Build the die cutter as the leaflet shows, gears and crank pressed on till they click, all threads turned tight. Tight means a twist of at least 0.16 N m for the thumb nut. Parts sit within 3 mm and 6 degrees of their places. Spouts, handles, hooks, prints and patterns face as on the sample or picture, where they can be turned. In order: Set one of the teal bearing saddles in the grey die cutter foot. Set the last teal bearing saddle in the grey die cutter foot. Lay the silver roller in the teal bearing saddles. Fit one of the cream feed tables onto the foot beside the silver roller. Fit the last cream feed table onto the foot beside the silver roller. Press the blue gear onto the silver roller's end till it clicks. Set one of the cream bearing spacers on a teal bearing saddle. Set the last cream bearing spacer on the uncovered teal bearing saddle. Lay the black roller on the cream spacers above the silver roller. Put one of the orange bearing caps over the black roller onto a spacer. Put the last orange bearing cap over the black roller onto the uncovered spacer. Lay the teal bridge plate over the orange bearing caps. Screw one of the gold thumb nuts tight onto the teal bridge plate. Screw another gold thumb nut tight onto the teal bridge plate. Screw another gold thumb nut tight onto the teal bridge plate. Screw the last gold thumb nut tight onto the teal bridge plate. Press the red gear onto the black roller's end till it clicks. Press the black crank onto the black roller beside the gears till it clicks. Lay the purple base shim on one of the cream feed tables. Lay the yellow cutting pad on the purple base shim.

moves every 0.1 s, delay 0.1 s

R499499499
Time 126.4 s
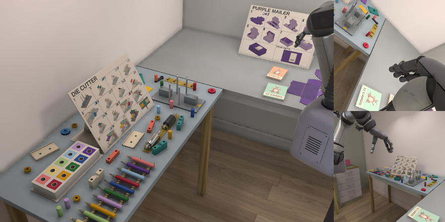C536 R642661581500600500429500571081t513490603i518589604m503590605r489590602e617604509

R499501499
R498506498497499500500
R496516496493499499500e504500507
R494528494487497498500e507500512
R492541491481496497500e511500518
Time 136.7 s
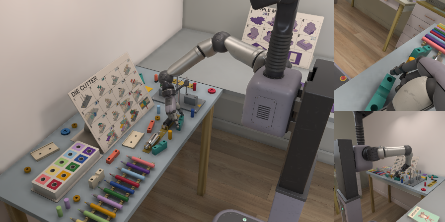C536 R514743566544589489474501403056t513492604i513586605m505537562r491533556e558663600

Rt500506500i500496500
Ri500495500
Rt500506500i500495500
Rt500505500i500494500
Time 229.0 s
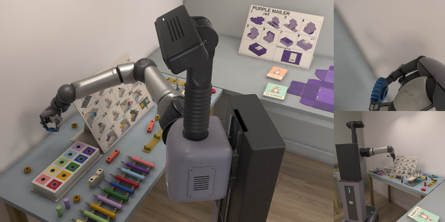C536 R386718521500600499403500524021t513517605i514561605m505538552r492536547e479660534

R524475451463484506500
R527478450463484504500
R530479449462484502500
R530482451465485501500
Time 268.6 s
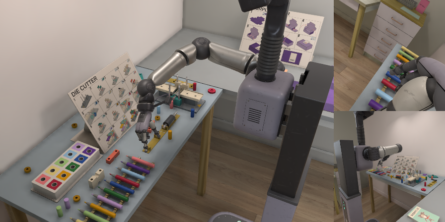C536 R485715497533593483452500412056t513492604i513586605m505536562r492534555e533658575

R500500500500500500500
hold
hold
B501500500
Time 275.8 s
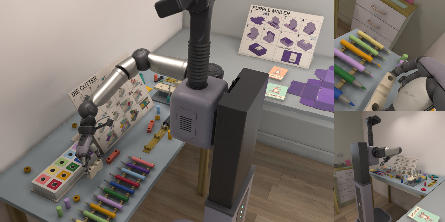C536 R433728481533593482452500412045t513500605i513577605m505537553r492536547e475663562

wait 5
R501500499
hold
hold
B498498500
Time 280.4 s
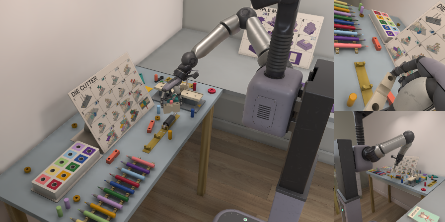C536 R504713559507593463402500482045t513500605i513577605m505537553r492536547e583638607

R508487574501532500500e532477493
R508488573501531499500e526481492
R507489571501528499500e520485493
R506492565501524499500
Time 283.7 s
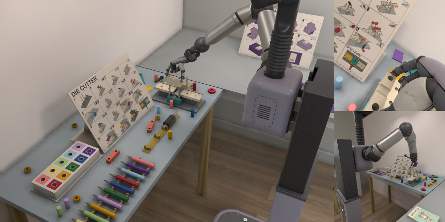C536 R507712609483593468412500547045t513500605i513577605m505537553r492536547e596628604

R500506499
R500505499
hold
R500499499
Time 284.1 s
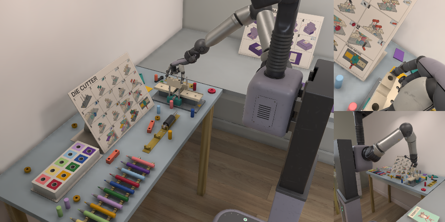C536 R507714608482593468412500547045t513499605i513577605m505537553r492536547e595629605

Rt499522500
hold
hold
hold
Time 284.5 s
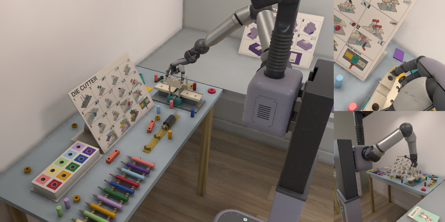C536 R507714609482593468412500547045t513499605i513577605m505537553r492536547e595629605

hold
R499500499
R499501500
R498501500
hold
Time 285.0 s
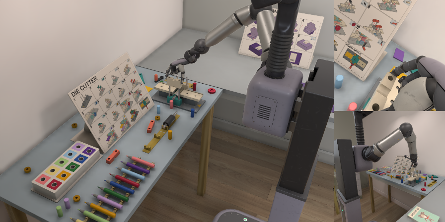C536 R507714609483593468412500547045t512499605i513577605m505537553r492536547e595629605

R498501500
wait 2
R499501500
R500501499
R501501499
R501501498t501522500i501481500
R502501498
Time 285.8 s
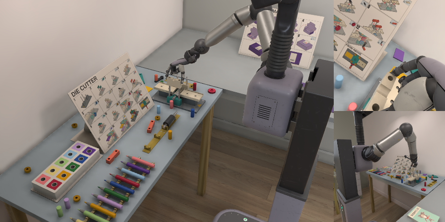C536 R507714609482593468412500547046t512499604i513577605m505537553r492536547e595629605

R502501497
hold
hold
hold
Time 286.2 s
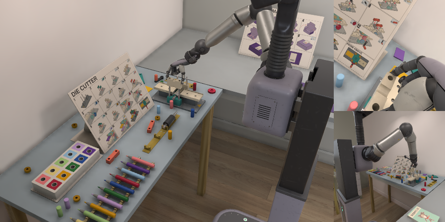C536 R508715608483593468412500547045t512500605i513578605m505537553r492536547e594628604

R500500499
R500501500
R500502500
hold
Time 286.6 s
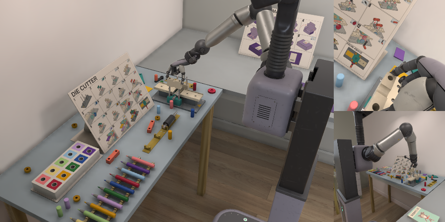C536 R508715608483593468412500547045t512500605i513578605m505537553r492536547e594628604

hold
hold
R500506499
R500513498t502521500
R500520498
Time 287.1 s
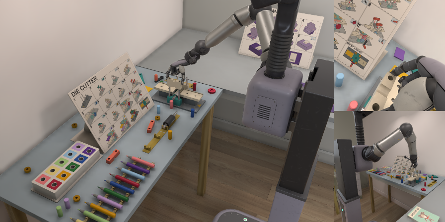C536 R508716608482593468412500547045t512500605i513578605m505537553r492536547e594629605

R499522498
R499523499
R500523499
R500522499
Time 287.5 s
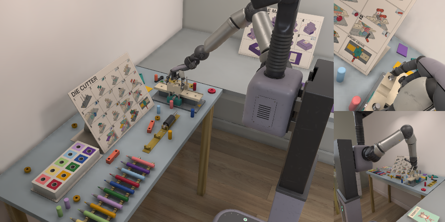C536 R508723608483593468412500547045t513500605i513578605m505537553r492536547e589631605

R501519498
R500514499
R500509499
hold
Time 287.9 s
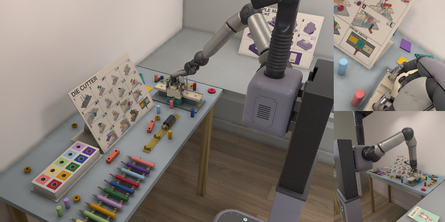C536 R508730608483593468412500547045t513500605i513578605m505537553r492536547e585634606

hold
R501500499
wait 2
R500500499
Rt501516500i500485500
Rt500505501i500495501
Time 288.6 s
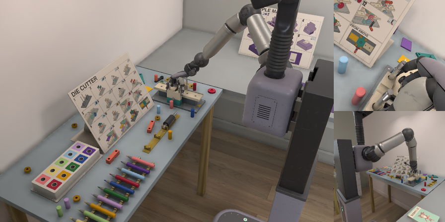C536 R508731608482593468412500547046t513499605i513578605m505537553r492536547e585635606

Rt500499500i500501500
Rt500498500i500502500
Rt500497500i500503500
Rt500496500i500504500
Ri500505500m500499504r500499504
Rm500500505
R500498499m500500506r500499505
R500492499m500500505r500499504
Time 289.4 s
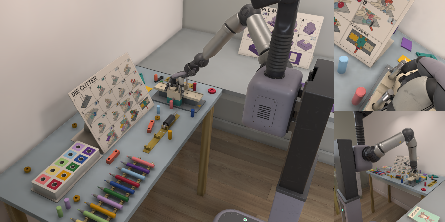C536 R508731608483593468412500547055t513494604i513585605m505537555r492535549e585635606

R500484499m500500504r500499504
R500475499
R500468499
R500465498m500500501
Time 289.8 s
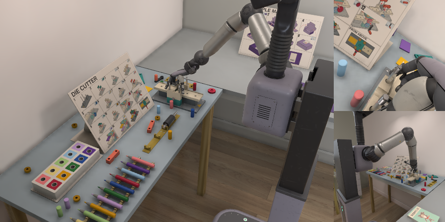C536 R508728608483593468412500547055t513493604i513584605m505537561r492534555e587633606

R500465497
R499470495
R498477495
R498486495
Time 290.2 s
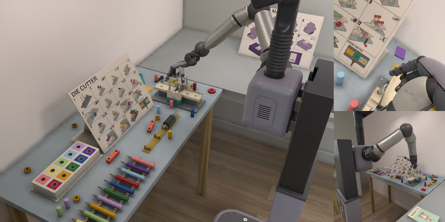C536 R508717608482593468412500547055t513493604i513584605m505537562r492534555e593628604

hold
hold
hold
hold
Rt500499500i501502500m500500504
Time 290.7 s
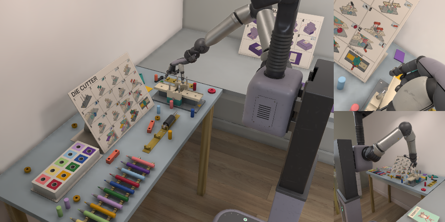C536 R507713607483593468412500547055t513493604i513584605m505537562r492534555e594627603

Rt500498500i503503500m499503519
Rt500497499i505504499m499523536
Rt500497499i506503499m500544536
Rm501547522
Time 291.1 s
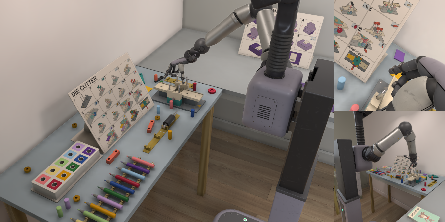C536 R507713607483593468412500547063t513491604i517586605m504548592r492534555e594627603

Rm501531506
Rm501515500
hold
Rm500502500
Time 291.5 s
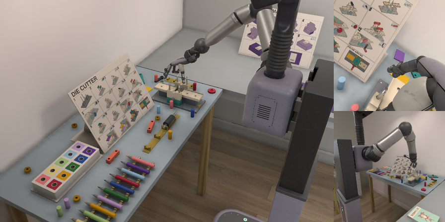C536 R507713607483593468412500547081t513490603i520585605m505589605r492534555e594627603

Re502503502
Re506507506
Re510512509
Re514518513
